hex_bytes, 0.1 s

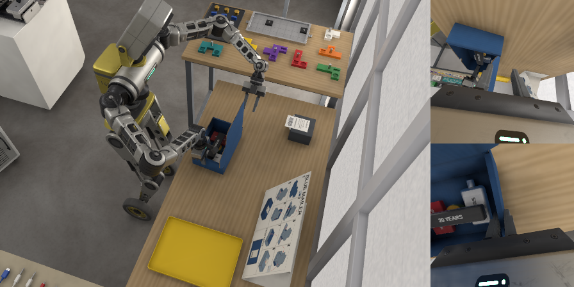R -11 1522 960, 16 98 -7, -35 -1 -93, 10. L 203 1425 1205, -23 74 -63, 94 0 -35, 39. Base. Camera 1579, 2 82 57, 100 -3 0

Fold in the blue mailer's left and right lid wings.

800800800800800800EF47C47BF83E8017917FF759800800800
